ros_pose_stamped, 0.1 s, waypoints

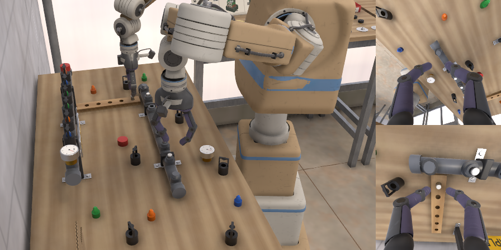R 461 -189 55, 0 0 -100, -29 96 0, 31, tips 0 -24 146, 0 23 146. L 289 272 179, 0 0 -100, 97 -26 0, 27, tips 0 22 146, 0 -21 147. Base. Camera 239 1190 840, 2 -83 -56, -100 -2 1
right_pose: {position: {x: 0.4612, y: -0.1892, z: 0.0546}, orientation: {x: 0.145, y: -0.989, z: 0.000, w: 0.001}}
right_gripper: {position: 0.0310}
right_thumb: {thumb_x: 0.0000, thumb_y: -0.0241, thumb_z: 0.1458}
right_index: {index_x: 0.0000, index_y: 0.0235, index_z: 0.1464}
left_pose: {position: {x: 0.2895, y: 0.2723, z: 0.1795}, orientation: {x: 0.794, y: 0.608, z: 0.001, w: 0.001}}
left_gripper: {position: 0.0270}
left_thumb: {thumb_x: 0.0000, thumb_y: 0.0222, thumb_z: 0.1461}
left_index: {index_x: 0.0000, index_y: -0.0214, index_z: 0.1465}
base: {forward: 0.0000, left: 0.0000, turn_left: 0.000}

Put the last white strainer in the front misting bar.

right_pose: {position: {x: 0.4615, y: -0.1894, z: 0.0520}, orientation: {x: 0.146, y: -0.989, z: 0.000, w: 0.001}}
right_gripper: {position: 0.0297}
right_thumb: {thumb_x: 0.0000, thumb_y: -0.0215, thumb_z: 0.1458}
right_index: {index_x: 0.0000, index_y: 0.0210, index_z: 0.1464}
left_pose: {position: {x: 0.2900, y: 0.2725, z: 0.1789}, orientation: {x: 0.791, y: 0.611, z: 0.001, w: -0.002}}
left_thumb: {thumb_x: 0.0000, thumb_y: 0.0221, thumb_z: 0.1461}
base: {forward: 0.0004, left: -0.0001, turn_left: -0.001}
